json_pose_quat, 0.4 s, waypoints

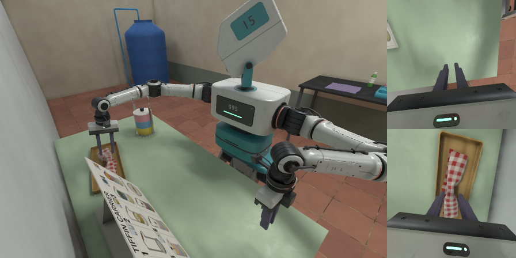R 606 -439 93, 14 -4 -99, 96 -25 14, 44. L 380 329 117, 0 0 -100, -100 7 0, 20. Base. Camera 778 439 666, -57 -64 -51, -74 67 -2
{"right": {"position": [0.606, -0.439, 0.093], "rotation": [0.056, 0.791, 0.608, 0.042], "gripper": 0.044}, "left": {"position": [0.380, 0.329, 0.117], "rotation": [0.001, 0.682, -0.731, -0.001], "gripper": 0.020}, "base": [0.000, 0.000, 0.000]}

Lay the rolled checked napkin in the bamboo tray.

{"right": {"position": [0.524, -0.313, 0.141], "rotation": [0.022, 0.793, 0.608, 0.016]}, "left": {"position": [0.380, 0.329, 0.118]}}
